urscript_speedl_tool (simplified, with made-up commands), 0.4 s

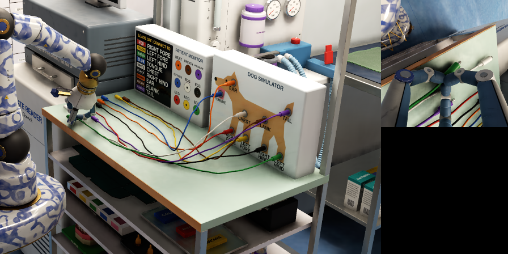R -340 832 1912, -32 87 36, 27 -28 92, 0, tips 0 -8 131, 5 4 126, -7 7 131. Base. Camera 842, 2 40 92, 100 -5 0

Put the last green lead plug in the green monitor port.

speedl(in_tool([0.018, 0.013, -0.039, 0.00, 0.00, 0.00]), a=5)
rq_move(255)
set_thumb([0.000, -0.025, 0.025])
set_index([0.031, 0.018, 0.034])
set_middle([-0.032, 0.019, 0.039])
set_base([0.000, 0.000, 0.000])
